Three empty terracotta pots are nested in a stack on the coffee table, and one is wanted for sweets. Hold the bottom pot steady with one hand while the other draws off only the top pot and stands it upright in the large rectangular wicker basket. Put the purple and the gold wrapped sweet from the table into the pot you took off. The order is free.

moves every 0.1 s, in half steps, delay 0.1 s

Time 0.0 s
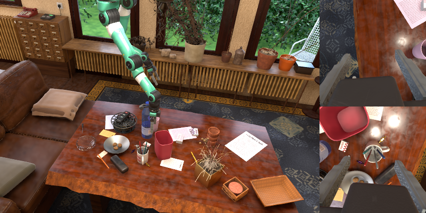C536 R503771563500600500481500402080e471667592 L511770711547588491481500402080e431684727

hold
L511494494500502494500
L530486484497506486500
L552474472495510476500
L567462462494512466500
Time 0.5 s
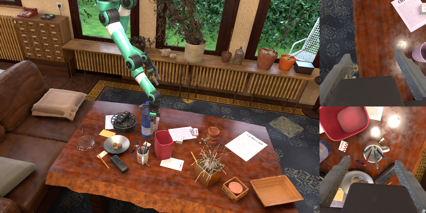C536 R503771563500600500481500402080e471667592 L514769710551585489478500402080e432684727

L572454454494514460500
L572446448493514458500
L569440445490514457500
L563436445488516457500
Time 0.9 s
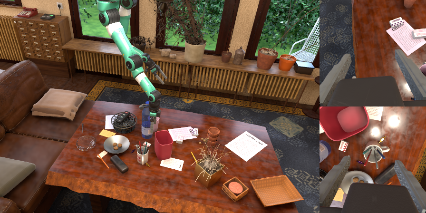C536 R503771563500600500481500402080e471667592 L527760701569570481471502404080e435685728

L556430445488516457500
L551426443488514457500
L542424442488514457500
L536420442488514457500
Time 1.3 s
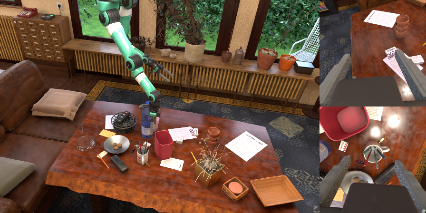C536 R503771563500600500481500402080e471667592 L538746690584545468462505408080e438685728

L528418443487514458500
L521414443487514458500
L513414444485514459500
L508410446485514459500
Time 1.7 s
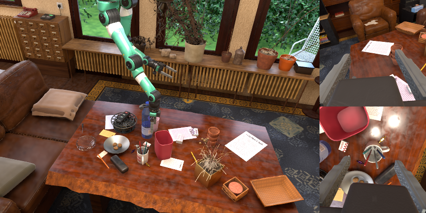C536 R503771563500600500481500402080e471667592 L542733681589523460457508410080e441686728

L500410449483514459500
L495410451483514459500
L488410455482512458500
L482410458480512458500
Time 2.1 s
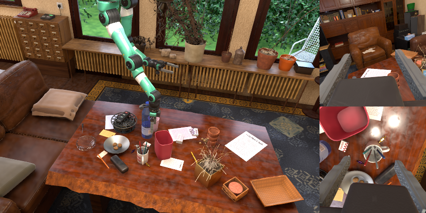C536 R503771563500600500481500402080e471667592 L543717672587496451452510413080e444686727

L473410463480512458500
L469410467479512461500
L462412472479512461500
L457414476479512461500
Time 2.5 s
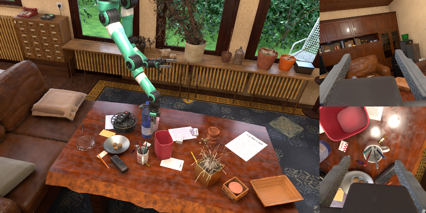C536 R503771563500600500481500402080e471667592 L537699665578465448448512415080e447687726

L453418481477510462500
L450422487477510462500
L452434490479508467500
L459448494483508472500
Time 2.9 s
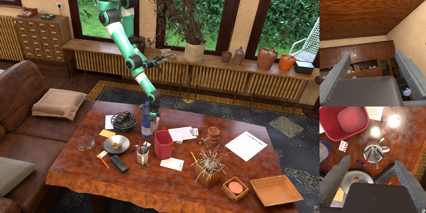C536 R503771563500600500481500402080e471667592 L528685662564442450446513417080e450687724

L471466498487506483500
hold
hold
L500498500499500498500
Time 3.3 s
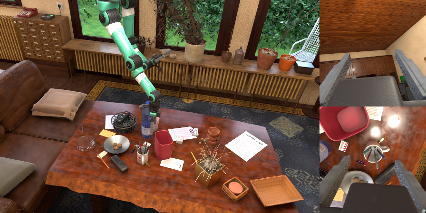C536 R503771563500600500481500402080e471667592 L524680662558435451445512417080e451687724

L500500500
hold
L500502500500500500460
L492510507501498502460
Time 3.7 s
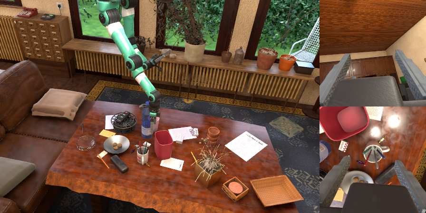C536 R503771563500600500481500402080e471667592 L524680662558434452445513417080e451687723

L478526521500492504460
L476542532504488511463
L485552540510486522500
L501552536516486530500
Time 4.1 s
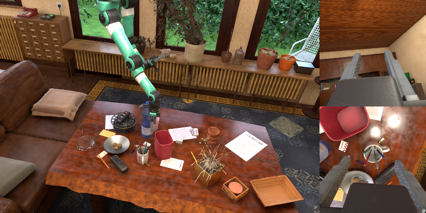C536 R503771563500600500481500402080e471667592 L521685666563438454449511415036e449687725

L507546531518490536500
L510536520516494532500
L507526514514496527500
L505516509509498518500
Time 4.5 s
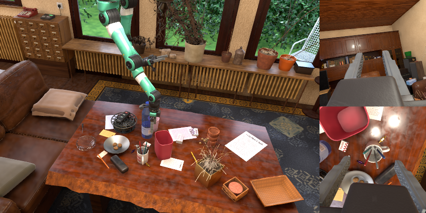C536 R503771563500600500481500402080e471667592 L523694671577459452452510413034e439685735

L501508504
hold
hold
hold
hold
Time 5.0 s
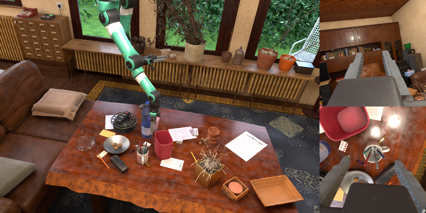C536 R503771563500600500481500402080e471667592 L523695672579463452451510413034e438684737

B500500497
B500499493
B500499487
B501499482
B501498477
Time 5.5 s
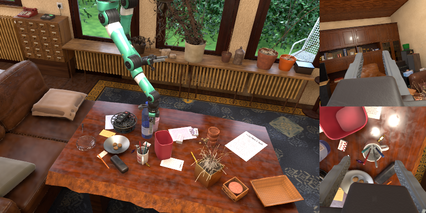C536 R500771561500600500478500402080e468667591 L523695669578463449449510414034e440684736

B501498473
B501497468
B501497463
B501497458
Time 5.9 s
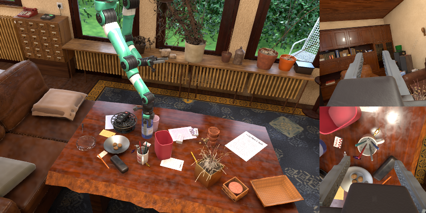C536 R492771557500600500471500404080e462667588 L522695663574463444443510418034e444684735

B501497453
B501496449
B501495446
B502495442
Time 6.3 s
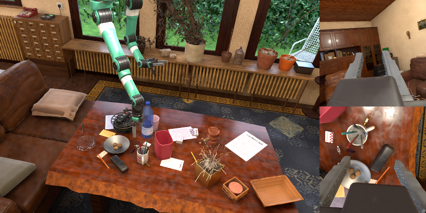C536 R476771549500600500458500409080e451667585 L520695650565463434432510427034e453684733

B502495438
B502495434
B501495431
B502494428
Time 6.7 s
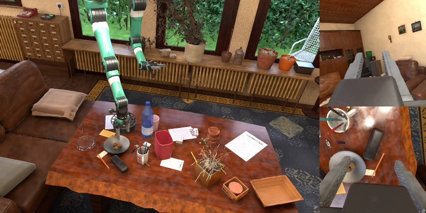C536 R453771543500600500443500418080e434667582 L515695634552463423420510441034e463684728

B502494425
B502494423
B502494421
B502493419
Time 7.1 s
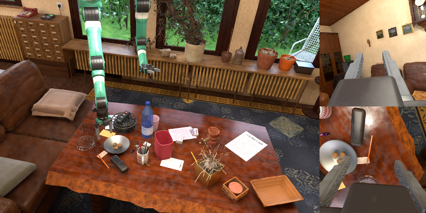C536 R423771541500600500426500433080e414667584 L504695616534463414409510460034e475684719

B502493416
B502493415
B502493414
B502493413
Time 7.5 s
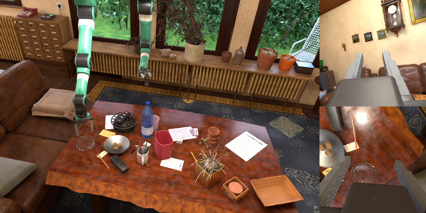C536 R387771548500600500410500456080e387667593 L485695598509463408401510486034e487684703

B502493412
B502493412
B502493413
B502493413
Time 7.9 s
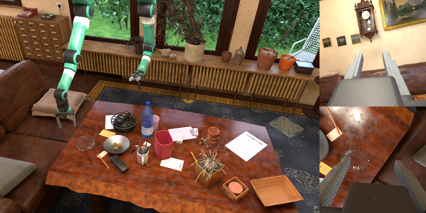C536 R356771563500600500402500481080e368667607 L464695586484463409401510513034e493684687

B502493413
B502493414
B502494416
B502494417
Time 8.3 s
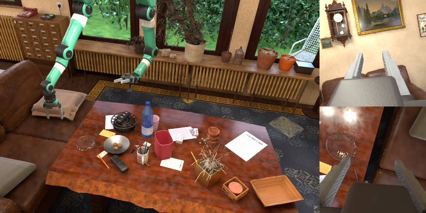C536 R334771583500600500400500504080e357667620 L444695580464463414407510535034e495684674

B502493419
B502493421
B502494423
B502494425
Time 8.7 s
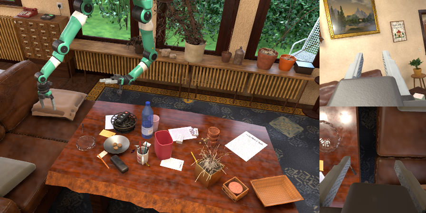C536 R315771609500600500404500528080e346667639 L421695580445463426418510556034e493684658

B502494428
B501495432
B501495435
B501495439
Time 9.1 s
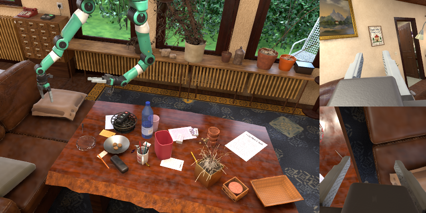C536 R303771638500600500413500550080e341667662 L399695584428463441434510574034e488684642

B502495442
B502496446
B501496450
B501497455
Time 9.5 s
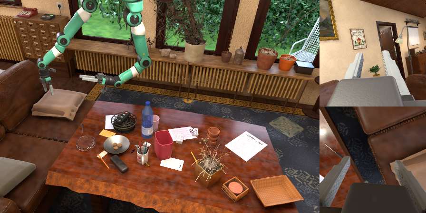C536 R299771660500600500423500564080e340667677 L385695591419463454447510584034e482684633

B501497459
B501497464
B501497468
B501498473
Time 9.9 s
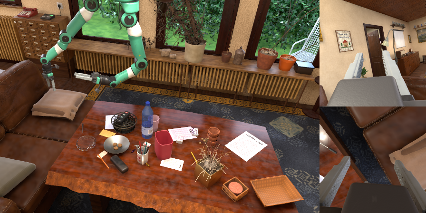C536 R299771674500600500431500572080e341667685 L376695596415463463457510590034e478684629

B501499478
B500499483
B500499488
B500499493
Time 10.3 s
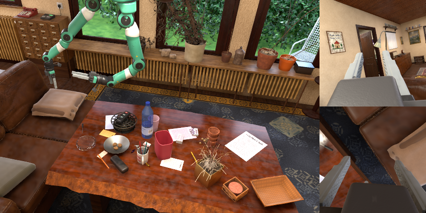C536 R299771684500600500436500577080e342667692 L371695600412463469463510593034e475684625

hold
hold
hold
R500502500 L500502500
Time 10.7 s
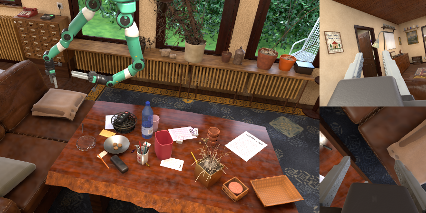C536 R299771685500600500437500577080e342667692 L370695601412463470464510593034e475684625

R500508500e500508500 L500508500e500508500
R500518500e503522501 L500518500e500520500
R500532500e503536501 L500532500e500534500
R500544500e493536498 L500544500e500544500
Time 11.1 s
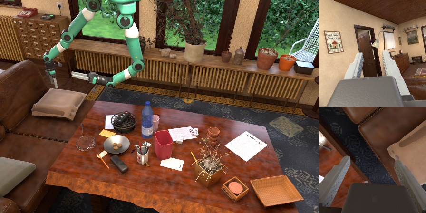C536 R300774685500600500437500577080e342670692 L370698601412463470464510593034e474687625

R498556501e489538498 L500556500e496550500
R498562501e491544499 L500562500e494554500
R498562501e497550499 L500560500e496554500
R497560499e500554500 L500558500e497554499
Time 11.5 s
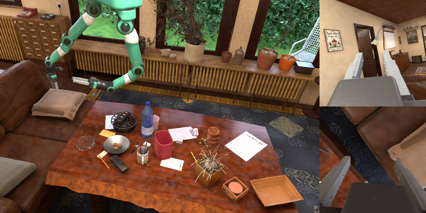C536 R300783685499600500437499577080e341676692 L370707601412463470464510593034e474694625

R497556499e502554499 L500554500e500554500
R497558499e502554499 L500556500e498554501
R497558499e502554499 L500554500e500554500
R497558499e500554500 L500554500e500554500
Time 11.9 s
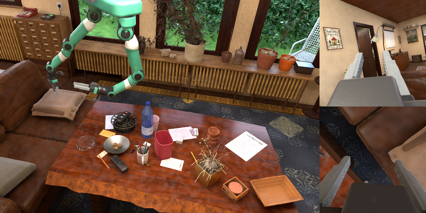C536 R300795685499600500437499577080e341688692 L370718601412463470464510593034e474707625

R497558499e502554499 L500554500e500554500
R497556499e500554500 L500554500e500554500
R498558501e501554502 L500556500e500554500
R498556501e500554500 L500554500e500554500
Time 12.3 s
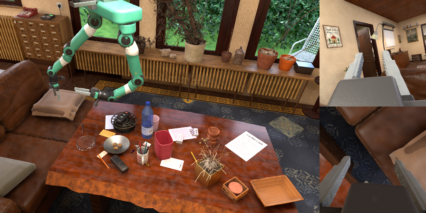C536 R300805685499600500437499577080e341698692 L370728601412463470464510593034e474717625

R498558501e501554502 L500556500e498554501
R497556499e500554500 L500554500e500554500
R497556499e500554500 L500554500e500554500
R497552499e500554500 L500550500e503552501
